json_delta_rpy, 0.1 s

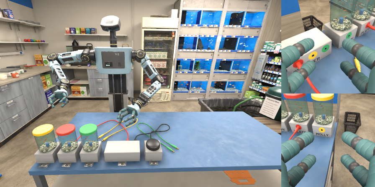R 502 -316 1042, 93 18 -33, 19 -98 0, 36, tips 19 -26 131, 19 26 131, -19 27 131, -19 -26 131. L 626 117 990, 75 -58 -32, -61 -79 -1, 36, tips 19 26 131, 19 -26 131, -19 -26 131, -19 26 131. Base. Camera 1287 187 1411, -93 4 -35, 4 100 1

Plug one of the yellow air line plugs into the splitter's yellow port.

{"right": {"position": {"x": 0.4, "y": -0.3, "z": -0.3}}, "left": {"position": {"x": 0.3, "y": -0.3, "z": -0.2}}, "base": {"forward": -0.3, "left": -23.7, "turn_left": 0.0}}
